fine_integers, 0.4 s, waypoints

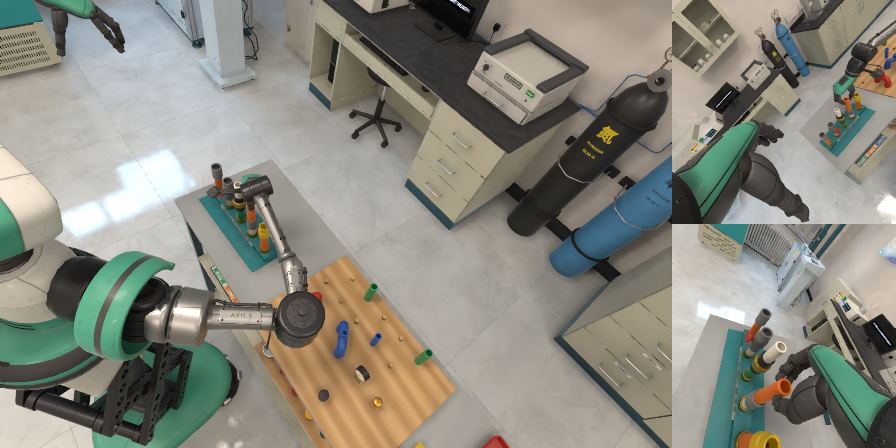R 455 -242 211, 2 1 -100, 89 45 2, 17, tips 14 30 124, 23 62 125, 6 62 125, -10 43 56, -22 42 51. L 480 133 565, 0 0 -100, -62 78 0, 96, tips 15 12 123, 21 -106 124, 4 -106 125, -13 -107 122, -28 -104 102. Base. Camera -155 -541 1111, 57 4 -82, 27 -95 15
45519,-24224,21147,16353,26696,242,1710,1410,3005,12379,2339,6242,12488,566,6189,12475,-1012,4298,5559,-2215,4211,5060,47960,13289,56524,-10326,29660,-4,9600,1510,1200,12309,2106,-10567,12423,401,-10621,12529,-1251,-10688,12155,-2812,-10439,10221,0,0,0

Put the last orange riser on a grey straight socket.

45519,-24224,21147,16351,26719,23,2293,1385,2647,12406,2377,6510,12516,567,6562,12499,-1024,4322,5549,-2177,4212,5049,48018,13234,56548,-10310,29627,35,9600,1510,1199,12309,2106,-10567,12423,401,-10621,12529,-1251,-10688,12155,-2812,-10439,10220,24,18,2
